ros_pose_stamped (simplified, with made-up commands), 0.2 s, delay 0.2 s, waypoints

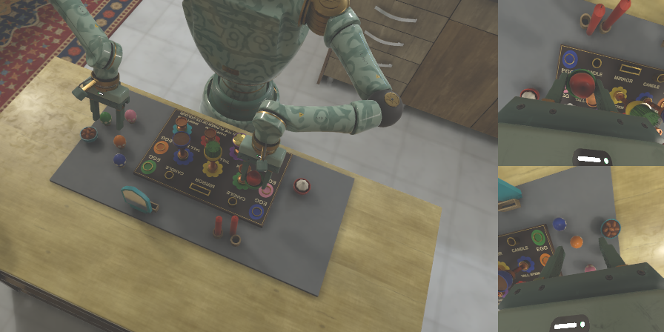R 532 -217 132, 27 0 -96, 0 -100 -1, 65. L 534 228 131, 28 0 -96, 0 -100 0, 50. Base. Camera 1069 330 1096, -50 -12 -86, -37 92 9
right_pose: {position: {x: 0.5322, y: -0.2169, z: 0.1318}, orientation: {x: -0.991, y: 0.003, z: -0.136, w: 0.002}}
right_gripper: {position: 0.0646}
left_pose: {position: {x: 0.5338, y: 0.2276, z: 0.1309}, orientation: {x: -0.990, y: 0.002, z: -0.139, w: 0.002}}
left_gripper: {position: 0.0495}
base: {forward: 0.0000, left: 0.0000, turn_left: 0.000}

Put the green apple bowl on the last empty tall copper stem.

right_pose: {position: {x: 0.5456, y: -0.2886, z: 0.0863}, orientation: {x: -0.991, y: 0.002, z: -0.134, w: -0.002}}
left_pose: {position: {x: 0.4942, y: 0.1901, z: 0.1439}, orientation: {x: -0.990, y: 0.002, z: -0.139, w: 0.000}}
left_gripper: {position: 0.0477}
base: {forward: 0.0000, left: -0.0006, turn_left: 0.000}
